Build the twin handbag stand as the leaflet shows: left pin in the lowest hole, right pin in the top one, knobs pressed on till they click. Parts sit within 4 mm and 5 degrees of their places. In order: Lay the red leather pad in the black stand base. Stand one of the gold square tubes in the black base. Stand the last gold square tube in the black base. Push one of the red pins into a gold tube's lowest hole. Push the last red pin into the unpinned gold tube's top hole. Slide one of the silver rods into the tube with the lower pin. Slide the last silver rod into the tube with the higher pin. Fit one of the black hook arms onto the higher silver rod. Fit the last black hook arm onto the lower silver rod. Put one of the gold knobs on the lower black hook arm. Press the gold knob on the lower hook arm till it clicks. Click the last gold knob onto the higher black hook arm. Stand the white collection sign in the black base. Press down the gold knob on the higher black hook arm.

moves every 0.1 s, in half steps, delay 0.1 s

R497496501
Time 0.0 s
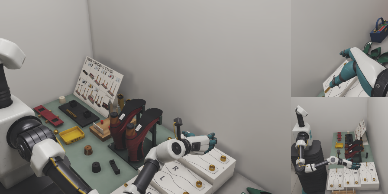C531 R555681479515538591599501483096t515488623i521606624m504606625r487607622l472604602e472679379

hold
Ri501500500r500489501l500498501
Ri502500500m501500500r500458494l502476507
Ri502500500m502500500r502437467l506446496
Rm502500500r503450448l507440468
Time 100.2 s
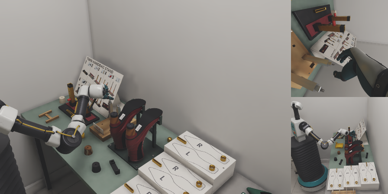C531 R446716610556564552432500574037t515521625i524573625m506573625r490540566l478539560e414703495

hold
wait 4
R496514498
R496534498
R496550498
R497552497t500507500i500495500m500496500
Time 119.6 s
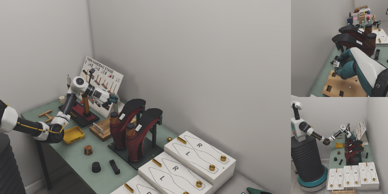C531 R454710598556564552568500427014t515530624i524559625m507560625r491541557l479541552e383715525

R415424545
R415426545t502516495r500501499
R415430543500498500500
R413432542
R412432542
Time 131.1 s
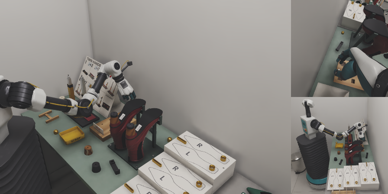C531 R478723624512590542557528423026t515526624i523567625m506567626r490540566l479539560e415703561

hold
hold
hold
R513508490498504495500
R530522480494508489500
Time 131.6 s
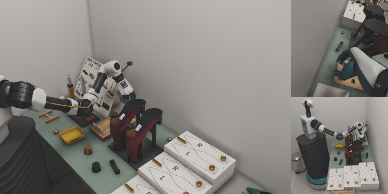C531 R478723624512590542557528423026t515526624i523567625m506567626r490540566l479539560e415703561

R550538467492512482500
R562548459491514479500
R569554448490514477500
R567554443489514478500
R560548438491512481500
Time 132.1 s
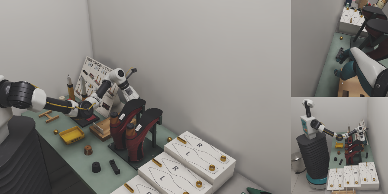C531 R491733616528590534552516416026t515526624i523567625m506567626r490540566l479539560e416704558

R550542441493508484500
R532540455496506490500
R516536472
R505530487499502497500
R500520496
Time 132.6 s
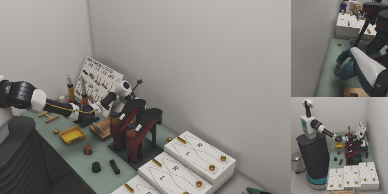C531 R503744604540587527548506412026t515526624i523567625m506567626r490540566l479539560e418707552

R498512499
R498506499
R496502498
hold
hold
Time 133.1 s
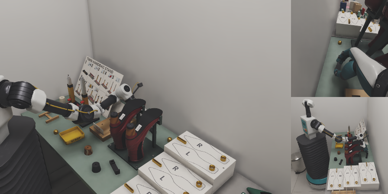C531 R504749604541587527547505412026t515526624i523567625m506567626r490540566l479539560e418707553

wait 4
R497508497
R497522497
R497534497
R496534498499500502500t500505500i500496500m500495500
R496528498
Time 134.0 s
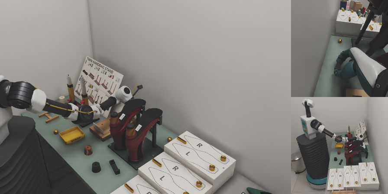C531 R503752604541587527548505412026t515526624i523567625m506567626r490540566l479539560e417708554

R496518498i500496500m500494500
R497510497t500504500i500496500m500494500
Ri500496500m500494499
Rt500503500i500496500m500495500
Rt499504500i500496500m500495500
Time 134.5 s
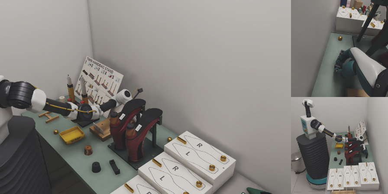C531 R503758603540588526547505412012t516533624i523561625m507558625r490540566l479539560e415707555

Ri500496500m500496500
Rt500499500i500496500m499500500
Ri500495500m500501500
Ri500495500
Rt500502500i500499500
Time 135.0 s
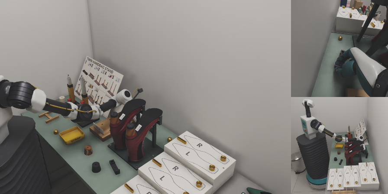C531 R503758604540588526548505412007t515534625i523556625m506555625r490540566l479539560e415707556

Rt501511497i499496498m499496499r500500499l500500499
Rt502520493i498492496m499492496r500500497l500500497
R496486498t503525489i497488494m499489494l501500497
R496466498t503524490r500500497
R496440498t502517495i498492497m499492497r500500497l501501497
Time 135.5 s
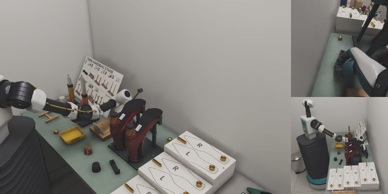C531 R503758604540588526547505412003t515536624i523553625m506554624r490540564l479539557e415707555

R495422502501498498500t501515495r500500497
R483414515498492499500r500500497l500500498
R464418535498484499500t501518493i498488495m500491495r500500497l500500498
R446418552497474501500t501520492i498487494m500489494l500500498
R435420558499468502500t502522491i497486494m499488493r499501498l500501498
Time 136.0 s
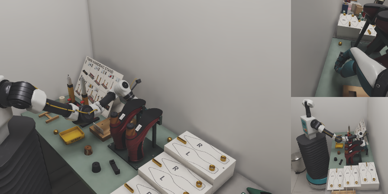C531 R500742607539588528552504415003t515537624i523555626m506554625r491540559l479540554e417707552

R430416555499464502500
R427414550499462502500i497487495r500501499l500501499
R425412545499462502500i498487494r500501499l500501499
R422412542499460502500
R419414540499460502500
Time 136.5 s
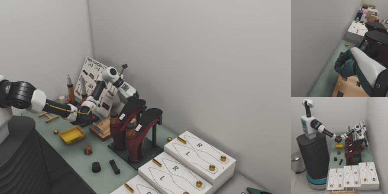C531 R483722620528589537575504434003t515537624i523554625m504554625r490541557l478541551e414709554

R418416538499458502500t501522491r500501499
R411422537500458500500
R404430534501458498500
R396444533502460496500
R389454532502460494500
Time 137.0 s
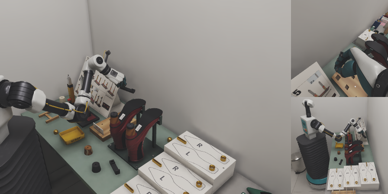C531 R464705629514589543592505460002t515537624i523554625m504554625r490542556l478541551e408710560

R387462534502460494500
R389468534502458496500
R395472539500458500500
R404476545497458503500
R416480548496460505500
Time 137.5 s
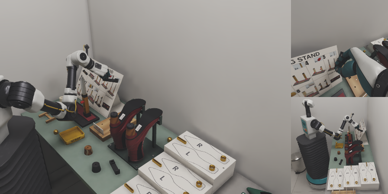C531 R434695638500588547600501497002t515537624i523554625m504554625r490542556l478541551e391713568

R431486543495466507500
R447490534497472507500
R462492525498478506500
R476494516
R489494506500494500500
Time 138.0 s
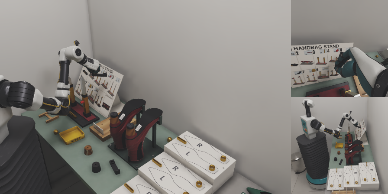C531 R419692648484589542597506523002t515537624i523554625m504554625r490542556l478541551e382710575

hold
R497496497t500522491m501488493r499501500
hold
hold
hold
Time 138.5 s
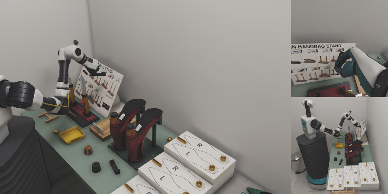C531 R417692649482590541596507527002t515537624i524554625m507554625r490543556l478541551e381709575

B497499498
B487498494
B473496488
B460495481
B449493476
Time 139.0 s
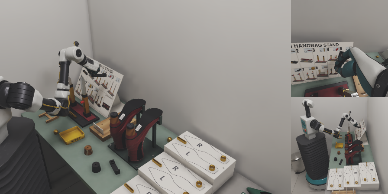C531 R419693643483590541596507525002t515537624i524554625m507554625r489543556l478541551e383709569

R499494493502500501500 B442492473
B440492472
R498500506 B440492471
B445493473
B453494477
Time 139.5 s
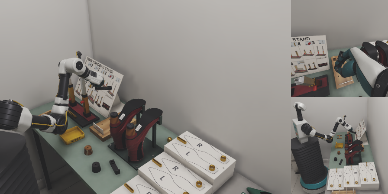C531 R431692600487589543599507516002t515537624i524554625m507554625r489543556l478541551e388709531

B464495483
B476496488
B490498495
hold
hold
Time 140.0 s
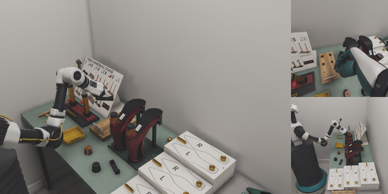C531 R436691576489589544599507510002t515537624i524554625m507554625r489543556l478541551e388709510

hold
hold
hold
Rt501522491i497489496
hold
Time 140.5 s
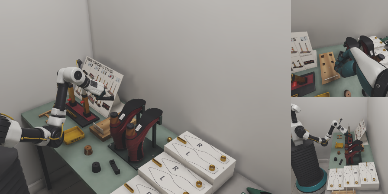C531 R436692577489589544599507510002t515537624i524554625m507554625r489543556l478541551e389709510

hold
hold
hold
R481486509501494498500
R462474523502486496500
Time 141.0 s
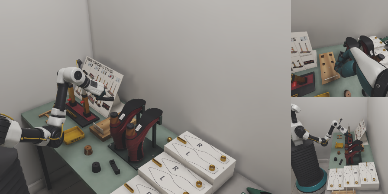C531 R436692577489589544599507510003t515537624i522554626m507554625r489543556l478541551e389709510

R441462543504476495500
R429456553505472493500
R421452561505468493500
R418450564505466493500
R416448563506464492500
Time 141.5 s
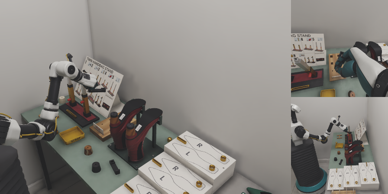C531 R424685586485589544597503526003t515537624i522554626m507554625r489543556l478541551e378704518

R416450563506464492500
R416452563506464492500
R418456562505466493500
R429466551505470493500
R445480540504474495500
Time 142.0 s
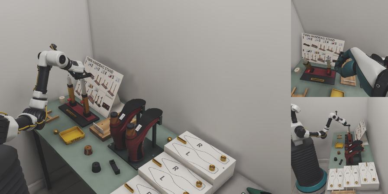C531 R402673603477588541583495556003t515537624i522554626m507554625r489543556l478541551e366694526

R463500526503482497500
R478516517503488499500
R489524506
R495520502t500522491m498487492
R496512498
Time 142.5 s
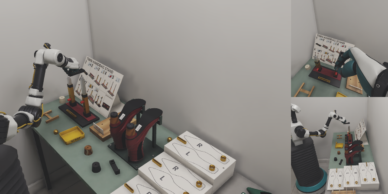C531 R394673610474588539574492567003t515537624i522554626m507554625r489543556l478541551e362693527

R496508498
hold
hold
hold
hold
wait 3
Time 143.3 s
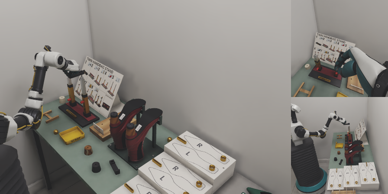C531 R393677610473588540574492567002t515537624i522554625m507554624r489543556l478541551e361695526

R497500501503498499500
R495502502503496497500
R496502500
hold
hold
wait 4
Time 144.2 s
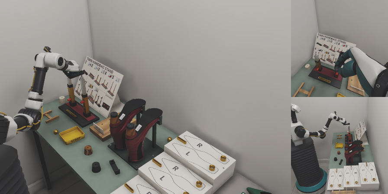C531 R393678610474588540572490568002t515537624i522554625m507554624r489543556l478541551e361696526

R496502498
R496510500
R496516500
R498516499
hold
R499500497
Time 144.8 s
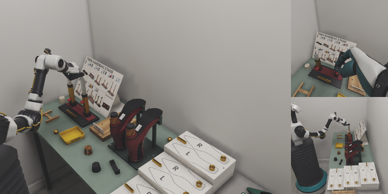C531 R393681610474588540572490568002t515537624i522554625m507554624r489543556l478541551e361698524

hold
R496498498
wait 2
Ri499490495m498486491
hold
Rm500487492
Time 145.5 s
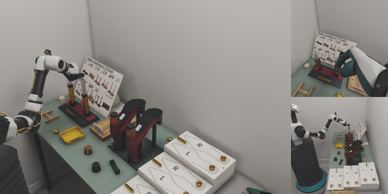C531 R393682610474588540572490568002t515537624i523554625m505553624r489543556l478541551e361698524

Ri498489496m504490495
hold
Rm499487493
hold
hold
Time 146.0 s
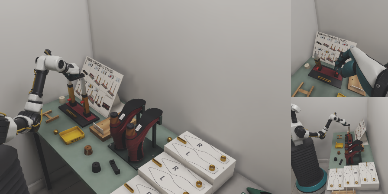C531 R393682610474588540572490568003t515537624i524555625m507554624r489543556l478541551e361698524

R496496498500498500500m503489493
R496496498500496500500
hold
R499496497502496501500m498487492
hold
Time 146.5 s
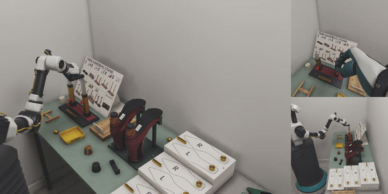C531 R393682610473588540571491570003t514537624i524554625m508554624r489543556l478541551e361698524

R496496498502496501500
R496496498501496498500t504522491i498491496m503488493
R496498498501496498500t506522491i499495498
R498498499500496500500
R498498499502496501500
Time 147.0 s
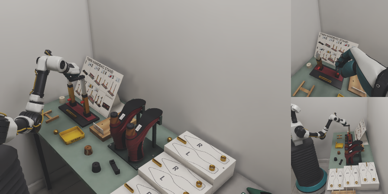C531 R393681610472587540569490572000t511537624i523550624m501554624r489543556l478541551e362699524

Rm504486492
R497500497500498500500
R497504497500498500500
R496512498
R496518498
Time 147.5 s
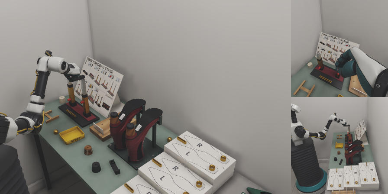C531 R393682610470587540567489574000t512537623i523550624m501553624r489543556l478541551e363700523

R497516497
hold
hold
hold
R498486499
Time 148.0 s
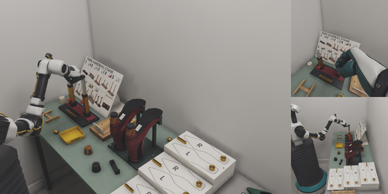C531 R393685610470586540567489574000t512537624i523550624m501553624r489543556l478541551e362702522

R497474501t505523491m504485491
R497466501
R496466498
R497466497t502521491i498494497
R496470498t501518493i498495498m500486492
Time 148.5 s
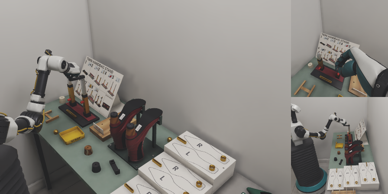C531 R393680610470587540567489574000t514538624i523551624m505554624r489543556l478541551e363699524

R496478498t501519492i498493497m500485491
Rt502521491
hold
R497494497
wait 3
R496494500503500499500
R496492500505500498500
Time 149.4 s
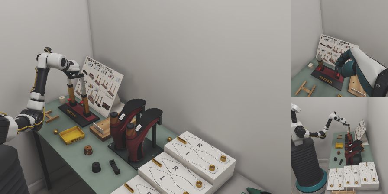C531 R393677610470587540567489574000t514538624i523551624m505554624r489543556l478541551e364696525

R495492502508500497500
R495492502508498497500
R493494501507498499500
R494494500507498499500m500484490
R495494502508500497500
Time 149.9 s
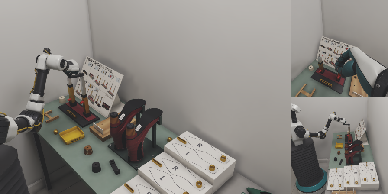C531 R392677611471585544566484574000t514538623i523552624m505554624r489543556l478541551e363698524

R495492502508500497500
R495494502508500497500
R496494500507498499500
hold
R496494498503500499500
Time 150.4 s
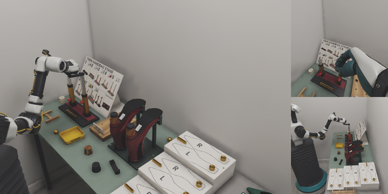C531 R392676612472583549565479573000t515538623i523552625m505554624r489543556l478541551e361700523

hold
R496494498
hold
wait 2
R497496497503500499500
R496498494507502499500
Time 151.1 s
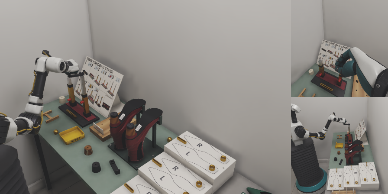C531 R392676613472582550565478573000t515539623i523552625m505554624r489543556l478541551e361700523

R495498491509502499500
R495498491509502499500
R494498493507502499500
R496500494507502499500
R496498494507502499500
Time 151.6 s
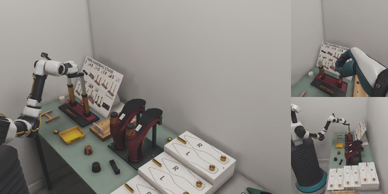C531 R391677612473579555566473570000t515539623i523552625m505554624r489543556l478541551e359703521

R496498494507502499500t500520492
R496498494504502500500
hold
hold
hold
hold
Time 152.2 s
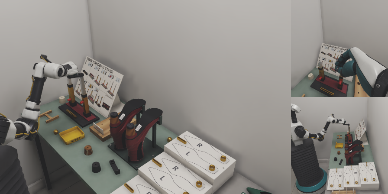C531 R391677611474577559567470568000t515539623i523552625m505554624r489543556l478541551e357705519

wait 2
R496496498
R494496498503502497500
R494496498506502496500
R493496497
R494498498505500498500
R494496498
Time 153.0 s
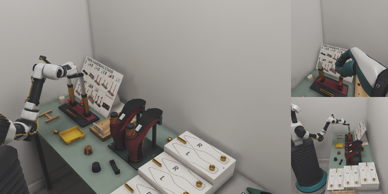C531 R391677611476575561567467567000t515539623i523552625m505554624r489543556l478541551e356706518

R496496498
hold
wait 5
Rt499520491m499483489
hold
hold
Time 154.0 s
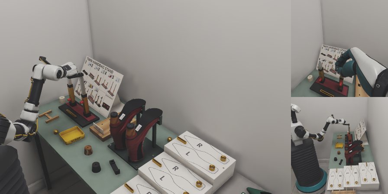C531 R391677611476575562566466567000t515539623i523552625m505554624r489543556l478541551e355707518

Ri499493497m498485490
hold
hold
hold
Rt498519492m498483490
hold
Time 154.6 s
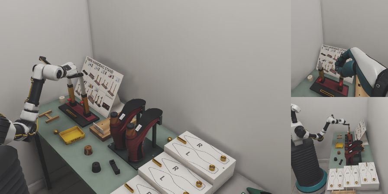C531 R391677611476575562566466567000t515539623i524552625m507554624r489543556l478541551e355707518

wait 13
R496496498
hold
hold
hold
R496498498501500498500
hold
hold
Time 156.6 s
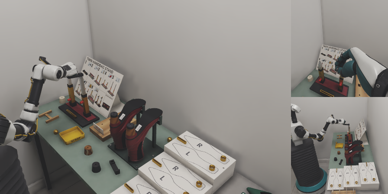C531 R390677611476575562566466567000t515539623i524552625m506554624r489543556l478541551e355707518

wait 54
R496504498
R496518498e499520502
R496534498e498538506
R498540499e501548509
R498524499e500536511
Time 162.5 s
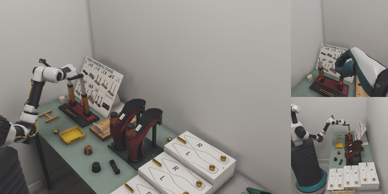C531 R390680611476575562566466567000t515539623i524552625m506554624r489543556l478541551e355711517

Rt498516494i498496499m499486492
R495496496t499513495i499498499m499489493
Rm500488493
R496498498t500516495i499497499m501486492
Rt500513495i499498499m501488493
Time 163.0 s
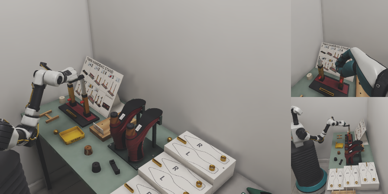C531 R390685611476575562566465567000t513537624i523551624m505554624r489543556l478541551e354715519

Rt500514495m499489494
Rm496490495
Rt499510497i500499500m498493497
Rt500502500i500499500m502498499
Rt501498500i500501500m502501499
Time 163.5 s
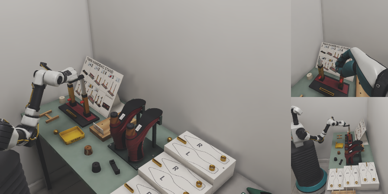C531 R390685611476575562566466567001t514537624i523551624m506554624r489543556l478541551e354715519

Rt500496500i500504500m501503499
Rt500494500i501509501m502507500r500500501l500500501
Rt501489500i501515501m501513501r500499502l500499503
Rt501494500m499510501r500498506
Rm498505501r500499504l501498505
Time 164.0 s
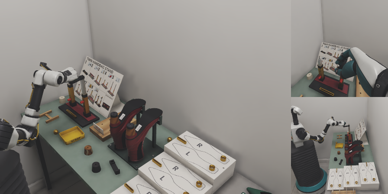C531 R390685611476575562566466567017t514529624i524560625m510562624r490542557l478541552e354715519

Rm497501501l500500503
Rr500500502l500500503
hold
Rr500500502l501500502
Rr500500502
Rr500500502
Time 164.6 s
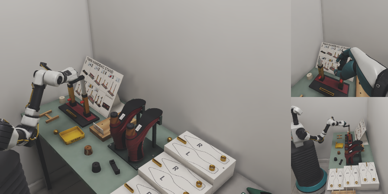C531 R390685611476575562566466567026t515526624i524567625m506567625r490541564l478540558e354715519

Rl500499501
Rr500499501
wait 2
R499482497505500504500r500500501
R499468497510500508500
R500454496514500512500
R499452497516500513500
R499458497514500512500
